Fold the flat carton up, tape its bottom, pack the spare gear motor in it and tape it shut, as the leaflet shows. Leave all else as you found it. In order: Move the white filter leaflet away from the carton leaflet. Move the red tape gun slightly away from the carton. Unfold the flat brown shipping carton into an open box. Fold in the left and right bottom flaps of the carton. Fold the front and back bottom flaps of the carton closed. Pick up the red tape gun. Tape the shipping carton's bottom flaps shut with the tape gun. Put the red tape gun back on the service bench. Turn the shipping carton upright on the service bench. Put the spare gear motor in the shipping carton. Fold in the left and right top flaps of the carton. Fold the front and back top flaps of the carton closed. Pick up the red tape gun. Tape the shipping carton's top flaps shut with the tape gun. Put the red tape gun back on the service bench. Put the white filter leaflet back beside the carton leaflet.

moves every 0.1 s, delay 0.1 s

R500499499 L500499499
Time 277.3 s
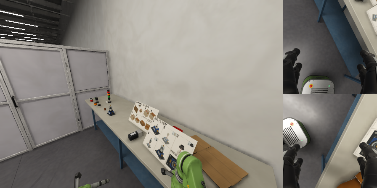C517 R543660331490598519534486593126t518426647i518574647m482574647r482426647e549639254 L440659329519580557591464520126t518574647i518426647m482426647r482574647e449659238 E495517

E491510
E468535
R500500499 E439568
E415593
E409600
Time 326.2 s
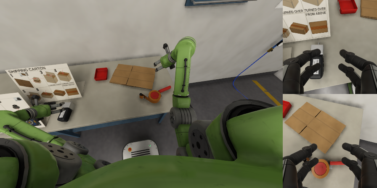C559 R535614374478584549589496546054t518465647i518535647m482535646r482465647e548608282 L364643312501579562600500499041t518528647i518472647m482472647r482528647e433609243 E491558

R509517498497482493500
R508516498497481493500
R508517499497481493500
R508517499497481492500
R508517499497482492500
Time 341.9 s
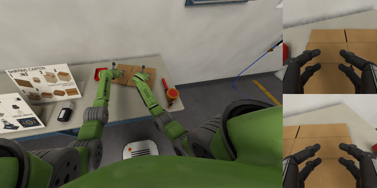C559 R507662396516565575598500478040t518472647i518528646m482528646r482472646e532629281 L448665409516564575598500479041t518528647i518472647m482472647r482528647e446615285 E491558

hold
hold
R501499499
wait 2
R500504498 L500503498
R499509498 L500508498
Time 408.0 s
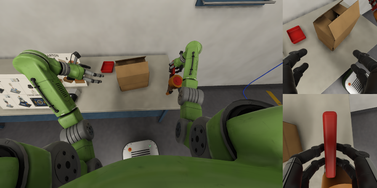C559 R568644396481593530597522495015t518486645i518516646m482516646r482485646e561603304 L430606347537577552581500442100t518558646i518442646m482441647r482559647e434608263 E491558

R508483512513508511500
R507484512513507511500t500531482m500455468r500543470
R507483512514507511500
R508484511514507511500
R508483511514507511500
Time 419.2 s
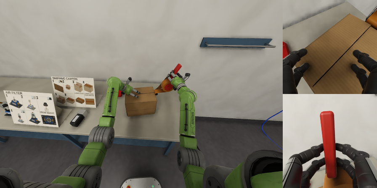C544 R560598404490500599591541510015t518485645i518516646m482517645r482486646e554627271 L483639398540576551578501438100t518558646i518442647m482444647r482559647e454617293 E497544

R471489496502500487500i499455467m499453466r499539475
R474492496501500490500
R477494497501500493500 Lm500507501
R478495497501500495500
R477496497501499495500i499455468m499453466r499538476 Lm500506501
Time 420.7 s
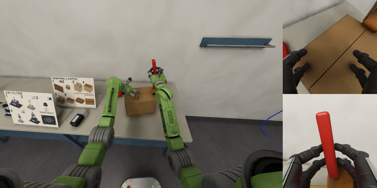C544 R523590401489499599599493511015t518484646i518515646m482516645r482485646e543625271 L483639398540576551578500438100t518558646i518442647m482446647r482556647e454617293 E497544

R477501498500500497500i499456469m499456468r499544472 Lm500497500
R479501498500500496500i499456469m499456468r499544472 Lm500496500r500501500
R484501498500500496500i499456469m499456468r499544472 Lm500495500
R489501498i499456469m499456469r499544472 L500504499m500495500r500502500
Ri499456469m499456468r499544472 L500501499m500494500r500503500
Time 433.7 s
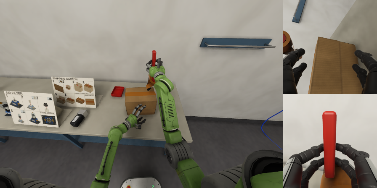C544 R524575400489500599599496511015t518485645i518515646m482515646r482484646e543621277 L502653353566520573503596471106t518561647i518438647m482439647r482561647e450649231 E497544

R550505501497500502500i501457471m501458471r501546467 L445489495501500500500t500495500i500511500m500511500r500489500
R543511496492500501500 L445490495502500500500t500494500i500511500m500511500r500489500
R536519490487501500500 L445490495t500493500i500511500m500511500r500489500
R530524486484501499500 L444489495t500492500i500511500m500511500r500489500
R527528484481500498500 L444489496501500500500t500492500i500511500m500511500r500488500
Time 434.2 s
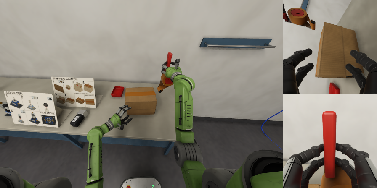C544 R548581400489510599599500511015t518485645i518515646m482515646r482484646e551621276 L474649351566518573503596473081t518551647i518455647m482456647r482545647e452649231 E497544

R526529484480500497500i501457472m501457471r501545468 L448491500501501500500t500491500i500505500m500505500r500495500
R526531484480500497500 L453495507t500491500i500505500m500505500r500495500
R526530484480500498500 L463500520t500490500i500504500
R526530484480500498500i501456471m501457471r501545468 L474505531t500496500i500509499m500509499r500491499
R527530485480501498500 L485506530t500486497i500525493m500524493r500476493
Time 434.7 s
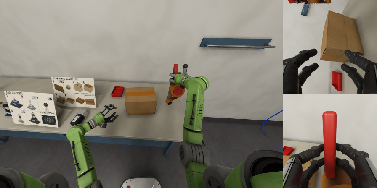C544 R562598392490543590599500511015t518485645i518516646m482515646r482484646e556616275 L450645354567517572503597474056t518537647i518465647m482466647r482534647e447648244 E497544

R527530485480501497500 L492505522t500497499i500503499m500503499r500498499
R526529484480500497500i501456471m501457470r501545468 L497502511t500500501i500493501m500492501r500508501
R524526484482500498500
R519520487486500498500
R512512492490500499500t500532480i501456471m501456469r501544468 Lt500501500
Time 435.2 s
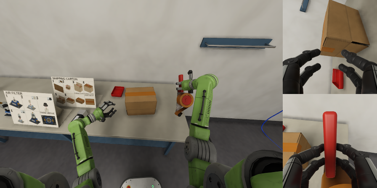C544 R576615384492570571599500510015t518485645i518516646m482516646r482485646e561611277 L445648363567518572503596474047t518532647i518470646m482470646r482530646e442647252 E497544

R505505496494500499500
hold
R499499498
hold
hold
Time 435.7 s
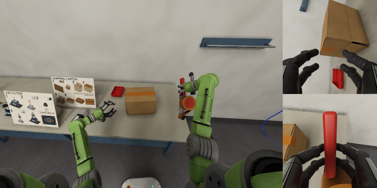C544 R579619382493576564599500510015t518485645i518516646m482515646r482485646e562609278 L445648363567518572503596474050t518533647i518468646m482467646r482533646e442647252 E497544

hold
R499498498 L500499498
hold
L499499498
hold
hold
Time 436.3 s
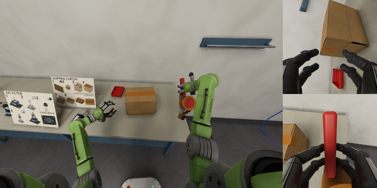C544 R579619382493576565599500510015t518485645i518516646m482515646r482485646e562609278 L445648363567518572503596474050t518533647i518468646m482467646r482533646e442647252 E497544

hold
R500504497496500499500
R500511497493501499500
R499521496488502499500
R499530495485503499500
R500536495483504499500
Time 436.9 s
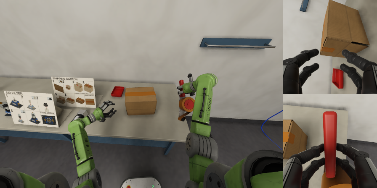C544 R579624382494581558600501509015t518485645i518516646m482515646r482485646e562608280 L445648363567518572503596474050t518533647i518468646m482467646r482533646e442647252 E497544

R500539495481504499500
R501539494481504499500
R500539494481504499500t500532481i501456471m501456468r501544468
R500540494481504499500
R500539495481503499500
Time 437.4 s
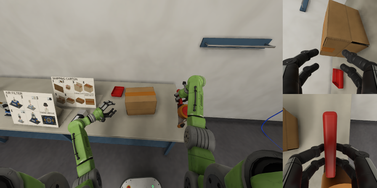C544 R579647379498596527600501501015t518485645i518516646m482515646r482485646e562605290 L445648363567518572503596474050t518533647i518468646m482467646r482533646e442647252 E497544

R501539495482503499500
R500538495484503499500
R499539496488503499500e501506519 Le499499501
R499538497493502499500e501510513
R500536497
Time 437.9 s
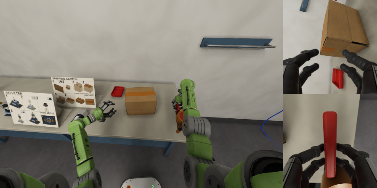C544 R579667376500600502600501496015t518485645i518516646m482515646r482485646e562604299 L445648363567518572503596474050t518533647i518468646m482467646r482533646e442647251 E497544

R500533498
R500527498
R500521498
R500515499
R499511499499500500500
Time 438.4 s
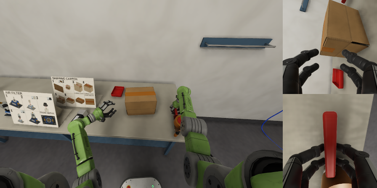C544 R579683376500600500600500495015t518485645i518516646m482515646r482485646e563610301 L445647363567518572503596474050t518533647i518468646m482467646r482533646e442647251 E497544

R499506499i501456471r501544469
R500502498
R500501497
hold
Ri501456470m501455467r501544469
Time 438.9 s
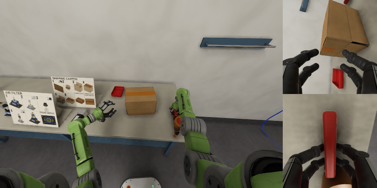C544 R580687376500600500600500495015t518485645i518516646m482515646r482485646e563611302 L445647363567518572503596474050t518533647i518468646m482467646r482533646e442647251 E497544

hold
R500500499501500500500t500525487i501464480m501464478r501536479
Rt500509497i500486495m500486495r500514495
Rt500499500i500500501m500500501r500500501
Ri500501500m500501500r500499500
Rt500499499i500501499m500502499r500499499
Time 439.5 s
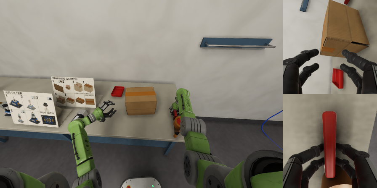C544 R580688376500600500600500495017t518483646i518517647m482516647r482483647e563611302 L445647363567518572503596474050t518533647i518468646m482467646r482533646e442647252 E497544

Rt500499499i500502499m500502499r500499499
Rt500495500i500506500m500507500r500495500
Rt500487500i500513500m500512500r500488500
Rt500487501i500513500m500513500r500487500
hold
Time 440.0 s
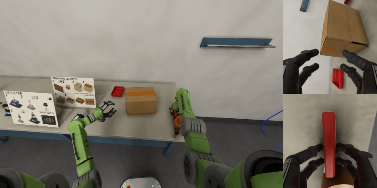C544 R580688376500600500600500495032t518476646i518524647m482524646r482477646e563611302 L445647363567518572503596474050t518533647i518468646m482467646r482533646e442647252 E497544

hold
hold
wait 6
R500498499
R500493499
R500486499
